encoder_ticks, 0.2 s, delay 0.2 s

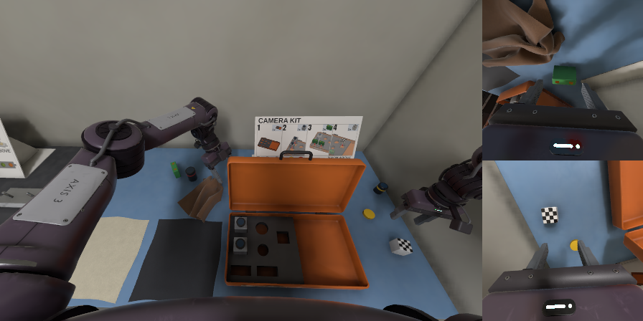R joints 104 93 -112 96 -82 -2 108, 360 -530 123, 0 0 -100, 26 97 0, 58. L joints 85 7 -111 38 -75 43 -6, 564 54 91, -31 -39 -87, 78 -62 1, 78. Torso joints 806. Base. Head 0 49. Camera 134 -3 664, 66 0 -75, 0 -100 0
3230,3111,774,3143,1116,2028,3276,58,3017,2125,790,2479,1190,2539,1980,78,806,0,0,2048,2047,2602

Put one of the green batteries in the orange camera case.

3232,3112,777,3144,1111,2028,3276,58,3014,2133,773,2540,1255,2531,2054,75,803,0,0,2048,2048,2603
